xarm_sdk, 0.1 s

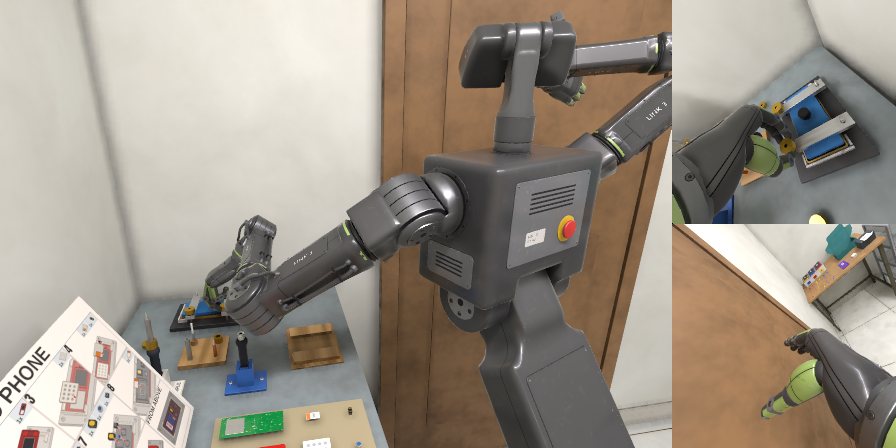R 217 -383 585, 82 -55 -15, -57 -80 -20, 96, tips 15 -12 123, 21 106 124, 4 106 125, -13 107 122, -28 104 102. L 498 433 61, -1 1 -100, -29 -96 0, 19, tips 16 -30 124, 24 -65 125, 6 -64 125, -10 -40 65, -21 -39 59. Base. Camera -447 625 578, 83 -46 -32, -49 -87 -2
right.set_servo_cartesian([216.7, -383.4, 585.3, -125.6, -75.6, -89.2])
right.set_gripper_position(850)
right.move_thumb(14.9, -12.0, 123.1)
right.move_index(21.1, 105.7, 124.2)
right.move_middle(3.9, 106.3, 125.3)
right.move_ring(-12.5, 106.7, 121.6)
right.move_little(-28.1, 104.4, 102.2)
left.set_servo_cartesian([498.4, 433.3, 60.8, -179.8, 0.7, -17.0])
left.set_gripper_position(172)
left.move_thumb(15.5, -30.2, 123.8)
left.move_index(23.8, -64.8, 124.9)
left.move_middle(5.9, -64.5, 124.7)
left.move_ring(-10.1, -40.2, 65.1)
left.move_little(-21.5, -39.1, 58.7)
base.move(0.0, 0.0, 0.0)

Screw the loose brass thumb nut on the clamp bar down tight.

right.set_servo_cartesian([215.4, -383.3, 585.5, -125.8, -75.6, -89.0])
left.set_servo_cartesian([497.8, 434.2, 61.2, -179.8, 0.6, -43.5])
left.set_gripper_position(32)
left.move_thumb(16.2, -40.2, 120.7)
left.move_index(22.7, -60.3, 123.8)
left.move_middle(6.0, -60.8, 123.3)
left.move_ring(-10.1, -40.3, 62.2)
left.move_little(-20.3, -39.6, 56.0)
base.move(-0.1, -0.1, 0.0)
